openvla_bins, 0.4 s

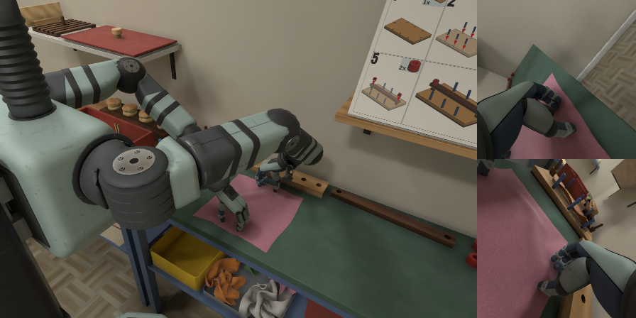R 93 87 1053, -2 81 59, -83 -34 44, 37, tips 13 9 104, 18 63 106, 3 55 106, -10 51 102. L -18 183 915, -1 82 57, -84 -32 44, 40, tips 12 -7 105, 17 -64 105, 3 -56 106, -11 -52 102. Base. Camera 694, 2 -81 -58

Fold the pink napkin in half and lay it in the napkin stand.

128 128 128 128 128 128 51 128 142 126 127 121 127 128 126 126 128 130 128 128 128 129 128 128 128 29 129 107 124 128 138 126 128 131 126 128 125 128 128 128 128
